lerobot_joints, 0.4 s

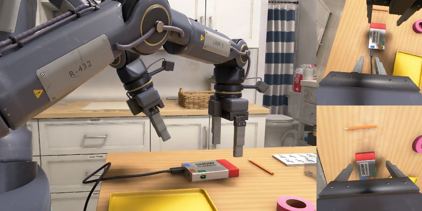R joints -32 72 -3 38 -15 82 33, 591 94 77, 0 -1 -100, 2 -100 1, 100. L joints -45 18 -29 123 -41 27 50, 439 138 105, 43 1 -90, 2 -100 0, 32. Torso joints 499. Camera 256 -543 285, 24 96 -15, 97 -24 0
{"right_j1.pos": -31.7, "right_j2.pos": 71.8, "right_j3.pos": -2.5, "right_j4.pos": 37.5, "right_j5.pos": -15.2, "right_j6.pos": 81.5, "right_j7.pos": 33.3, "right_grip.pos": 91, "left_j1.pos": -44.7, "left_j2.pos": 18.2, "left_j3.pos": -28.6, "left_j4.pos": 123.1, "left_j5.pos": -41.1, "left_j6.pos": 27.0, "left_j7.pos": 49.9, "left_grip.pos": 29, "t1.pos": 499.4}

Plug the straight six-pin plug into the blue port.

{"right_j1.pos": -32.2, "right_j2.pos": 64.3, "right_j3.pos": -2.7, "right_j4.pos": 45.0, "right_j5.pos": -15.2, "right_j6.pos": 81.7, "right_j7.pos": 33.5, "right_grip.pos": 91, "left_j1.pos": -45.7, "left_j2.pos": 14.2, "left_j3.pos": -27.9, "left_j4.pos": 123.3, "left_j5.pos": -40.3, "left_j6.pos": 31.4, "left_j7.pos": 48.6, "left_grip.pos": 29, "t1.pos": 499.3}
